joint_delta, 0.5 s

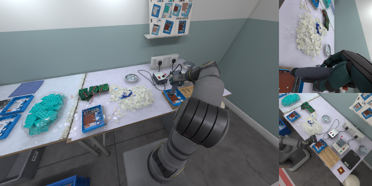R joints 76 -1 24 102 47 69 -125, 399 -231 182, 36 -28 -89, 64 77 2, 32, tips 13 14 105, 20 58 105, 5 59 105. Torso joints 339. Base. Head -17 45. Camera 17 134 573, 68 -21 -71, -29 -96 0

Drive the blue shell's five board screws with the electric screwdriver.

R500498499492498508507485t500516497i499491498m501493498
